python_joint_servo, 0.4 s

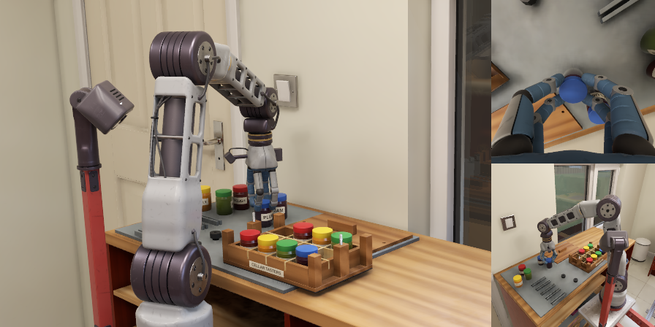R joints -29 8 110 0 62 -38, 712 219 68, 0 0 -100, 38 92 0, 25, tips 19 -20 146, 18 21 146, -18 20 146, -18 -20 146. Torso joints 246. Base. Camera -418 -1314 601, 56 80 -22, 81 -59 -5
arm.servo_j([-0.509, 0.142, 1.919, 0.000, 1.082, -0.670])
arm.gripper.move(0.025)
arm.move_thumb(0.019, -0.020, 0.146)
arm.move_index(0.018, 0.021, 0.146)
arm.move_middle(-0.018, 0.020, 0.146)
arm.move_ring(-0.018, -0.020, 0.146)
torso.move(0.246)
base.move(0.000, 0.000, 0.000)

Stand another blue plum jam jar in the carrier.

arm.servo_j([-0.483, 0.062, 1.850, 0.000, 1.231, -0.734])
arm.gripper.move(0.010)
arm.move_thumb(0.019, -0.009, 0.142)
arm.move_index(0.018, 0.006, 0.140)
arm.move_middle(-0.018, 0.006, 0.140)
arm.move_ring(-0.018, -0.005, 0.141)
